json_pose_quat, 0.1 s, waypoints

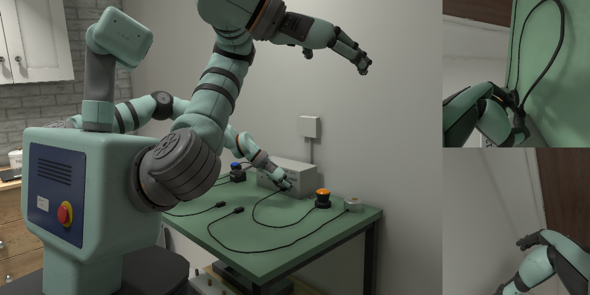R 226 -445 434, 86 -6 -51, -19 -96 -21, 81, tips 13 -10 103, 18 89 104, 3 90 105. L 618 -141 41, 57 -17 -80, 28 96 0, 4, tips 15 -27 91, 15 -49 92, 6 -38 53. Base. Camera -306 -647 424, 75 62 -22, 63 -78 -6
{"right": {"position": [0.226, -0.445, 0.434], "rotation": [0.044, -0.858, 0.135, -0.493], "gripper": 0.081, "thumb": [0.013, -0.010, 0.103], "index": [0.018, 0.089, 0.104], "middle": [0.003, 0.090, 0.105]}, "left": {"position": [0.618, -0.141, 0.041], "rotation": [0.311, 0.134, 0.940, -0.045], "gripper": 0.004, "thumb": [0.015, -0.027, 0.091], "index": [0.015, -0.049, 0.092], "middle": [0.006, -0.038, 0.053]}, "base": [0.000, 0.000, 0.000]}

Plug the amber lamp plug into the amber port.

{"right": {"rotation": [0.043, -0.858, 0.134, -0.494]}, "left": {"position": [0.617, -0.140, 0.040], "rotation": [0.311, 0.133, 0.940, -0.045], "gripper": 0.000, "thumb": [0.018, -0.048, 0.077], "index": [0.020, -0.028, 0.076], "middle": [0.006, -0.037, 0.053]}, "base": [0.000, -0.001, 0.000]}
